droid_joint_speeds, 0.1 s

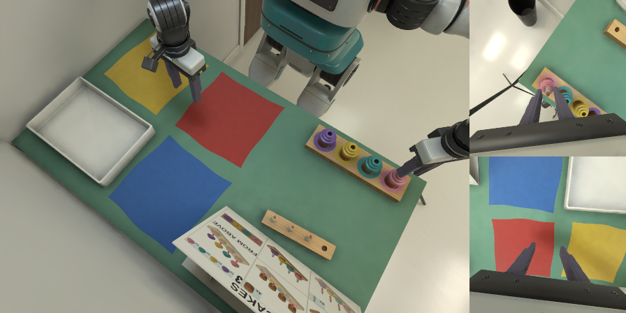R joints 98 27 -89 92 -83 95 -115, 476 -105 915, 0 0 -100, 0 -100 0, 64. L joints 85 106 -78 121 95 -96 66, 278 484 891, 0 0 -100, 77 -64 0, 30. Torso joints 283. Base. Camera 749 289 1590, -28 -23 -93, -64 77 0

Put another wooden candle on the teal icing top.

[0.00, 0.00, 0.00, -0.01, 0.00, 0.00, 0.00, 0.50, 0.08, -0.23, 0.31, -0.16, 0.14, -0.36, 0.10, 0.77, 0.000, 0.000, 0.000, 0.00]
